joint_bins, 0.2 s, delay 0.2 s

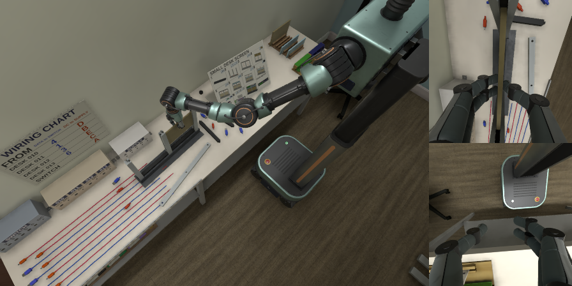R joints -49 9 120 9 -74 -85, 130 -255 84, -5 4 -100, 2 100 4, 45, tips 0 -31 145, 12 30 146, -12 30 146. L joints 30 44 50 39 -87 -24, 498 615 228, 5 -1 -100, -100 -4 -5, 2, tips 0 10 145, 12 -9 146, -12 -9 146. Torso joints 878. Base. Camera -72 899 1271, 32 -30 -90, -69 -72 0

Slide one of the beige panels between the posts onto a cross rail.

128 128 128 128 128 128 91 128 128 128 128 128 128 128 128 128 134 124 112 124 138 121 0 128 128 128 128 128 128 128 128 128 128 128 128 128
